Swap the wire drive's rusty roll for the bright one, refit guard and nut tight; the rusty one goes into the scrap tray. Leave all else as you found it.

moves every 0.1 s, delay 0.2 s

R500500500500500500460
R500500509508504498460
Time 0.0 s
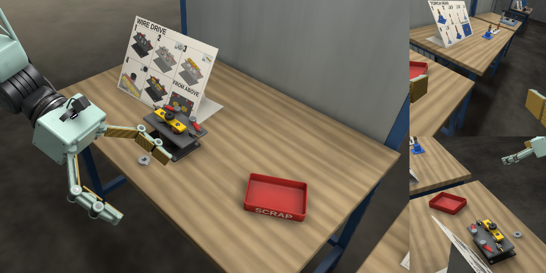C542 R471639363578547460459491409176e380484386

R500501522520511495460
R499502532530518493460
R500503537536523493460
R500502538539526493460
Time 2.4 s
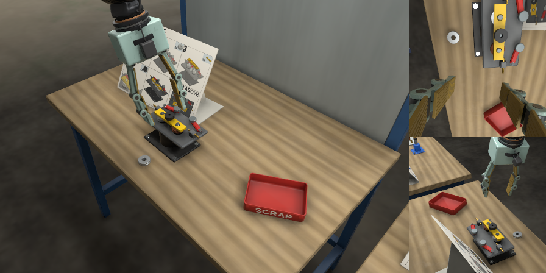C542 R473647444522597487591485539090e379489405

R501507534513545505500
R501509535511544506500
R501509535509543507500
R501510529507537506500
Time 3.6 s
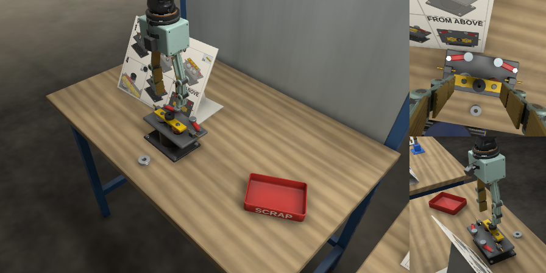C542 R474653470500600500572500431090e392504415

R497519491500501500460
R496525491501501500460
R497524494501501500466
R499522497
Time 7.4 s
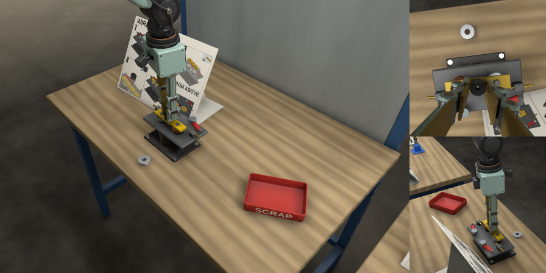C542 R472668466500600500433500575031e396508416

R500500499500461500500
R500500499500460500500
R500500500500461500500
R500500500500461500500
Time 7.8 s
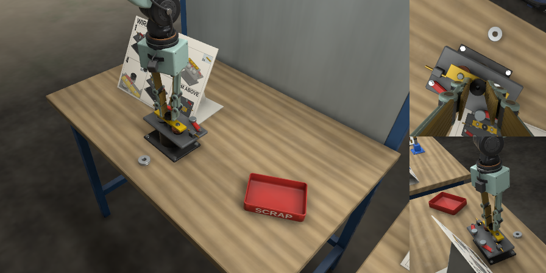C542 R472668466500600500405500530031e396508416

R500500500500461500500
R500500499500461500500
R500500499500461500500
R500500500500461500500
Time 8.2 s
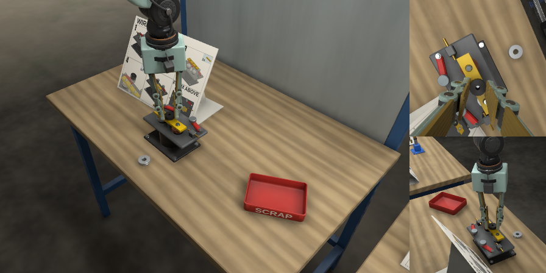C542 R472668466500600500404500471031e396508416

R500500500500460500500
R500500500500460500500
R501500500500461500500
R501500500500461500500
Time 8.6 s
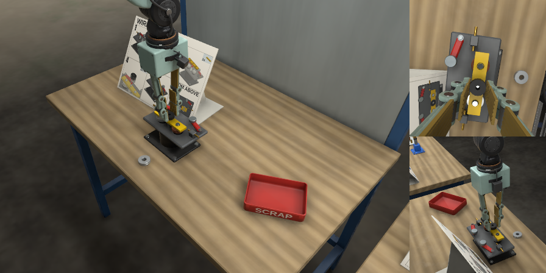C542 R472668466500600500445500416031e396508416

R501500500500461500500
R500500500500461500500
R500500500500462500500
R500500500500461500500
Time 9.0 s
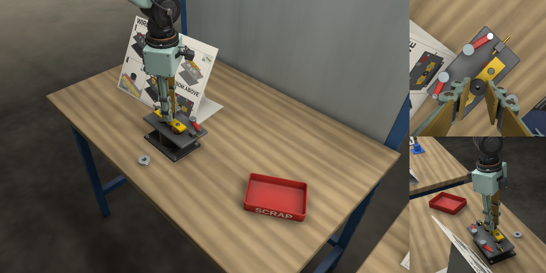C542 R472668466500600500502500400031e396508416

R501500500500467500510
R501500500500483499508
R500500500500496499500
R499499500500500500500
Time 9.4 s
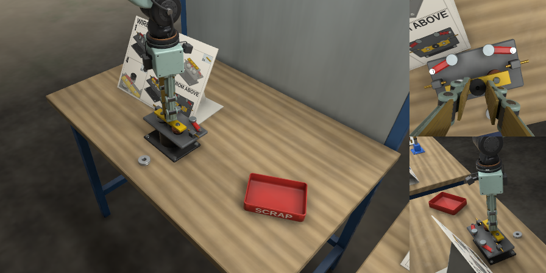C542 R472668466500600500539500408039e396508416

R500500500500507500500
R500500500500523500500
R500500500500535500500
R500500500500540500500
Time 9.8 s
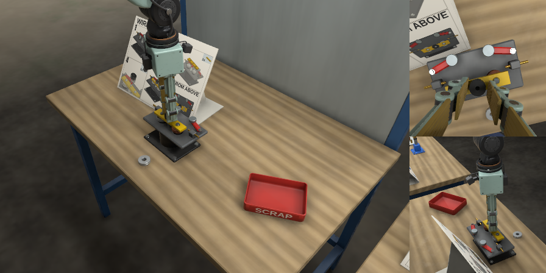C542 R472668466500600500525500403039e396508416

R500500500500540500500
R500500500500540500500
R500500500500540500500
R500500500500539501500
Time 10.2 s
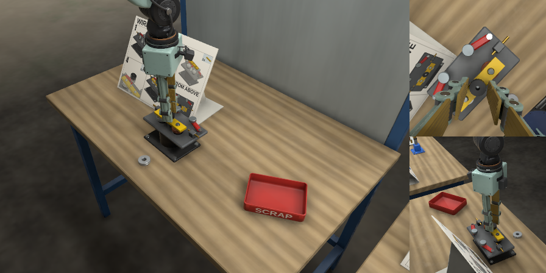C542 R472668466500600500457500410039e396508416

R500500500500540500500
R500500500500540500500
R499500500500539500500
R500500500500539500500
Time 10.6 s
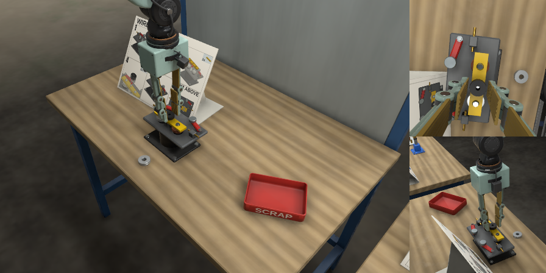C542 R472668466500600500417500445039e396508416

R500500500500539500500
R500500500500540500500
R500500500500540500500
R500500500500540500500
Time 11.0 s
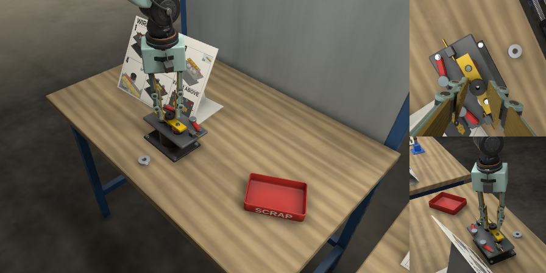C542 R472668466500600500401500511039e396508416

R500500500500539500500
R500500500500539500500
R500500500500540500500
R500500500500540500500
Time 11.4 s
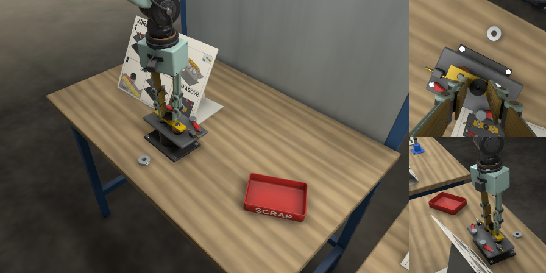C542 R472668466500600500425500566039e396508416

R500500500500539500500
R500500500500539500500
R500500500500540500500
R500500500500540500500
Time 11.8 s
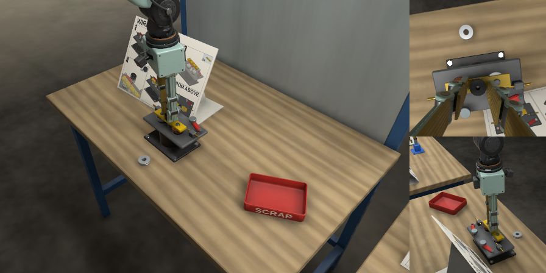C542 R472668466500600500477500597039e396508416

R500500500500539500500
R500500500500539500500
R500500500501540500500
R500500500501540500500
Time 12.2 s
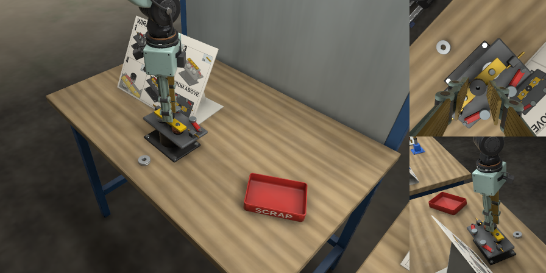C542 R472668466500600500530500595039e396508416

R500500500500539500500
R500500500500539500500
R500500500500540500500
R500500500500540500500
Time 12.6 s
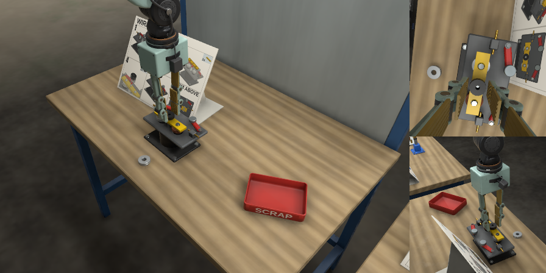C542 R472668466500600500580500560039e396508416

R500501500500539500500
R500500500500539500500
R500499500500539500500
R500500500500540500500
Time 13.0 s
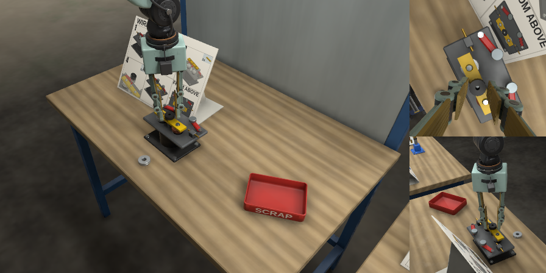C542 R472668466500600500600500503039e396508416

R500500500500529500500
R500500500500512500500
R500500500500502500500
R500500500500500500461
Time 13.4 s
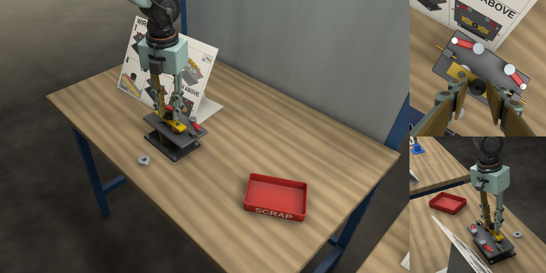C542 R472668466500600500593500462039e396508416

hold
hold
hold
hold
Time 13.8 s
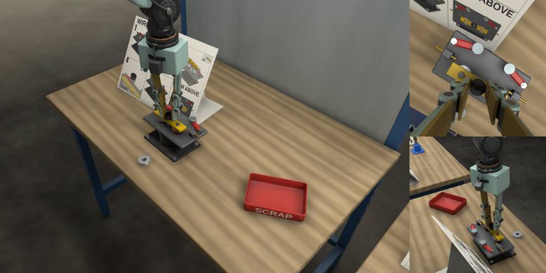C542 R472668466500600500593500462031e396508416

hold
R500500500500483500500
R500500500500465500500
R500500500500460500500
R500500500500460500500
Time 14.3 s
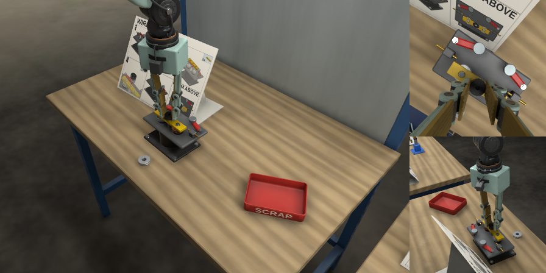C542 R472668466500600500598500480031e396508416

R500500500500460500500
R500500500500461500500
R500500500500461500500
R500500500500460500500
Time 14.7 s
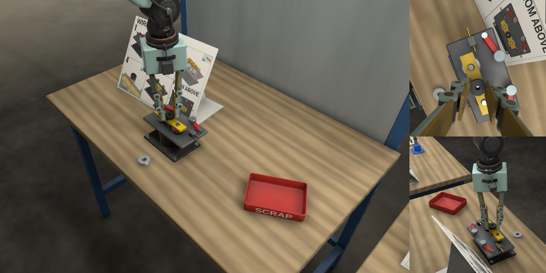C542 R472668466500600500591500540031e396508416

R500500500500460500500
R500500500500460500500
R500500500500460500500
R500500500500461500500
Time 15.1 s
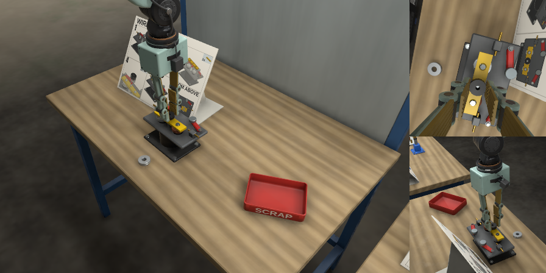C542 R472668466500600500545500590031e396508416

R500500500500461500500
R500500500500460500500
R500500500500460500500
R500500500500460500500
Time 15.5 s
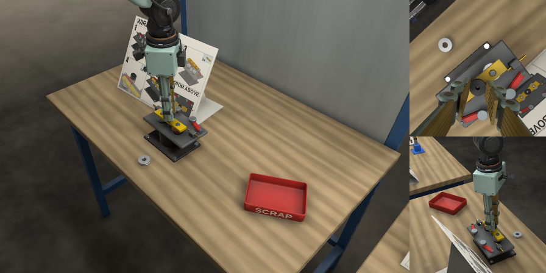C542 R472668466500600500493500600031e396508416

R500500500500460500500
R500500500500461500500
R500500500500461500500
R500500500500460500500
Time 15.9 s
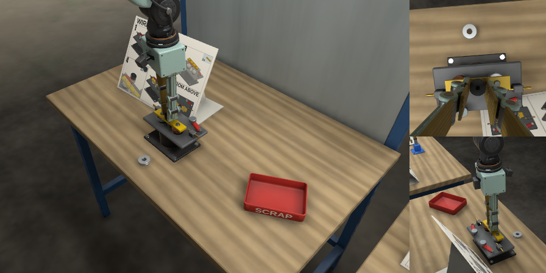C542 R472668466500600500431500572031e396508416

R500500500500460500500
R500500500500460500500
R500500500500460500500
R500500500500461500500
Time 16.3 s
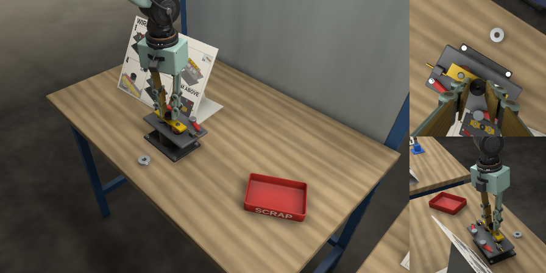C542 R472667466500600500403500526031e396508416

R500500500500460500500
R500500500500460500500
R500500500500460500500
R500500500500461500500
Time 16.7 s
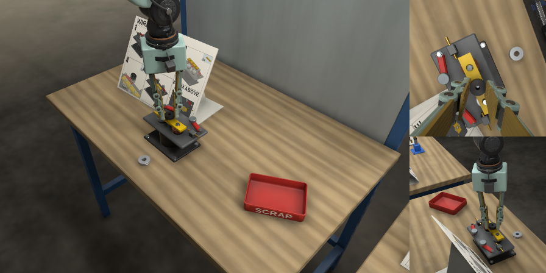C542 R472667466500600500409500458031e396508416

R500500500500461500500
R500500500500460500500
R500500500500460500500
R500500500500461500500
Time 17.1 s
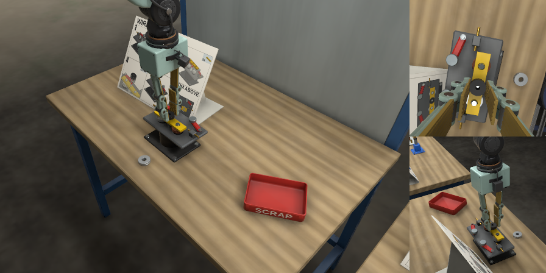C542 R472667466500600500450500413031e396508416

R500500500500461500500
R500500500500460500500
R500500500500460500500
R500500500500467500510
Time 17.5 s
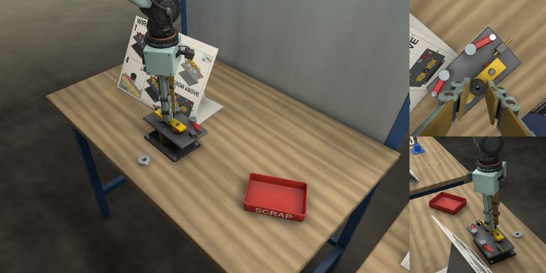C542 R472667466500600500509500400031e396508416

R500500500500482500509
hold
hold
R500500500500507500500
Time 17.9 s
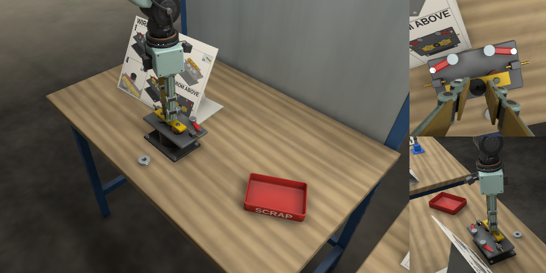C542 R472667466500600500540500408041e396508416

R500500500500523500500
R500500500500536500500
R500500500500539500500
R500500500500539500500
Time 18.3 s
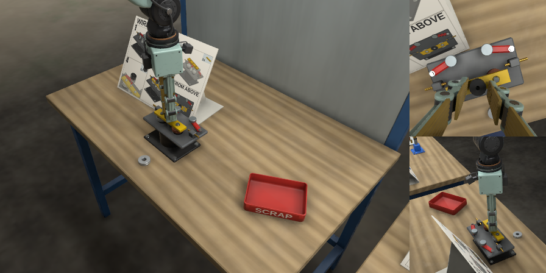C542 R472667466500600500509500400040e396508416

R500500500500540500500
R500500500500540500500
R500500500500540500500
R500500500500540500500
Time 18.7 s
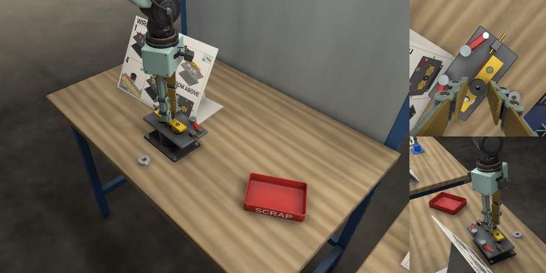C542 R472667466500600500450500413040e396508416

R500500500500539500500
R500500500500539500500
R500500500500539500500
R500500500500540501500
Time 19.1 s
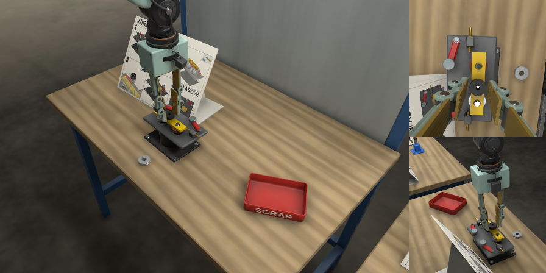C542 R472667466500600500409500458040e396508416

R500500500500540501500
R500500500500539500500
R500499500500539500500
R500500500500540500500
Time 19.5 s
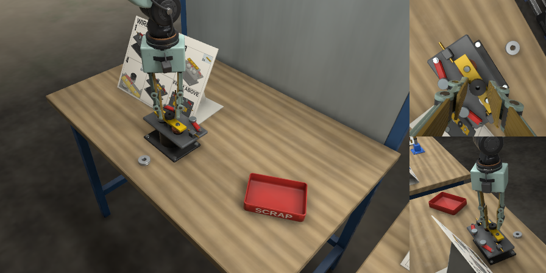C542 R472667466500600500402500518040e396508416

R500500500500540500500
R500500500500540500500
R500500500500539500500
R500500500500539500500
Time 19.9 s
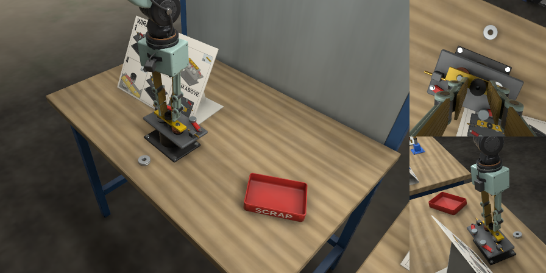C542 R472667466500600500425500566040e396508416

R500500500500540500500
R500500500500540500500
R500500500500539501500
R500500500500539501500
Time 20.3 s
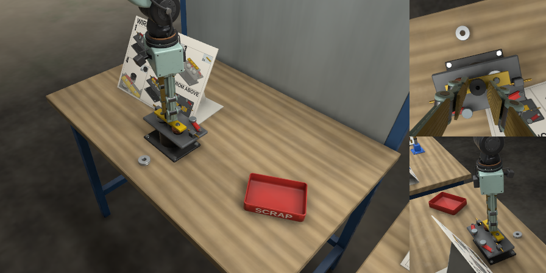C542 R472667466500600500477500597040e396508416

R500500500500540500500
R500500500500540500500
R500500500500539500500
R501500500500539500500
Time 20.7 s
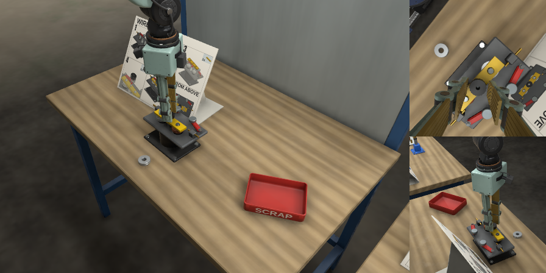C542 R472667466500600500538500593040e396508416

R500500500500540500500
R500500500500540500500
R500500500500539500500
R500500500500539500500
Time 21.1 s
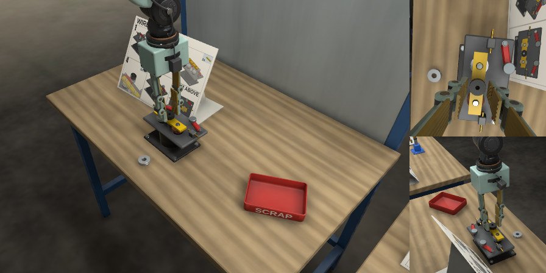C542 R472667466500600500588500547040e396508416

R500500500500540500500
R500500500500540500500
R500500500500539500500
R500500500500528500500
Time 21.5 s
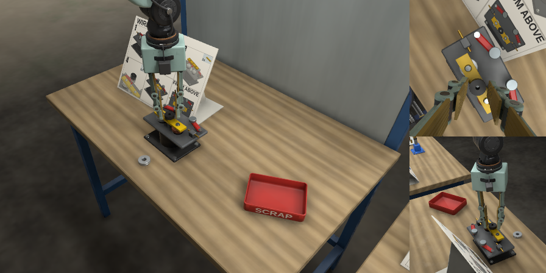C542 R472667466500600500599500487040e396508416

R500500500500512500500
hold
R500500500500500500460
R500500500
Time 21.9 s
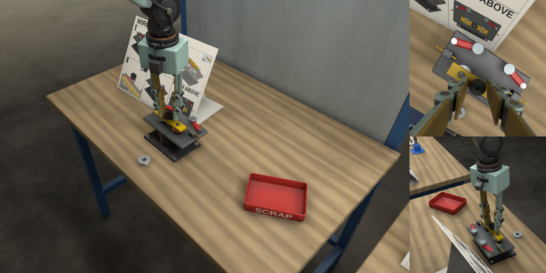C542 R472667466500600500593500462040e396508416

hold
hold
hold
hold
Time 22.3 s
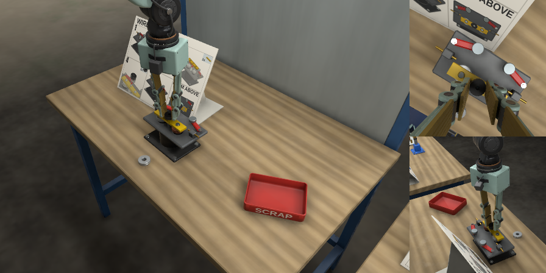C542 R472667466500600500593500462031e396508416

R500500500500483500500
R500500500500466500500
R500500500500460500500
R500500500500460500500
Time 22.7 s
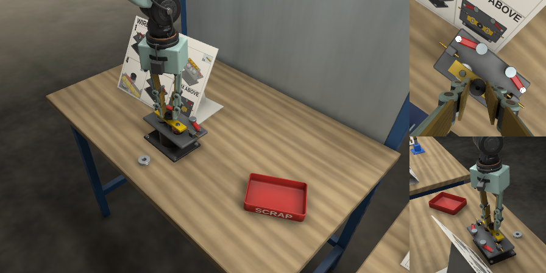C542 R472667466500600500599500487031e396508416

R500500500500460500500
R500500500500461500500
R500500500500460500500
R500500500500460500500
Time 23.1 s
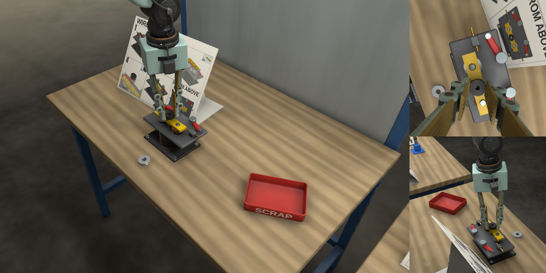C542 R472667466500600500584500554031e396508416

R500500500500461500500
R500500500500461500500
R500500500501460499500
R500500500501460500500
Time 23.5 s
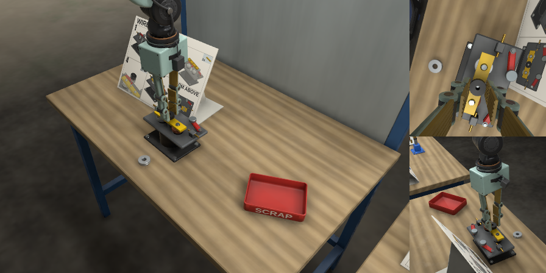C542 R472667466500600500545501589031e396508416

R500500500501460500500
R500500500500460500500
R500500500500460499500
R500500500501461500500
